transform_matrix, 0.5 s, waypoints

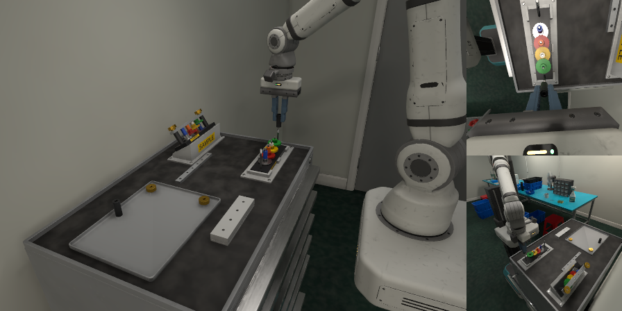R 446 -167 118, 0 0 -100, 100 -2 0, 15. Base. Camera 207 726 457, 36 -81 -46, -92 -40 -2
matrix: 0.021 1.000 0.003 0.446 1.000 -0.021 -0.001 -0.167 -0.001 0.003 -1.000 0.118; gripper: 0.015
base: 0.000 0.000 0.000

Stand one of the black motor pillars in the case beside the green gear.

matrix: 0.021 1.000 0.001 0.447 1.000 -0.021 -0.001 -0.168 -0.001 0.001 -1.000 0.111; gripper: 0.000
base: 0.001 0.000 0.000
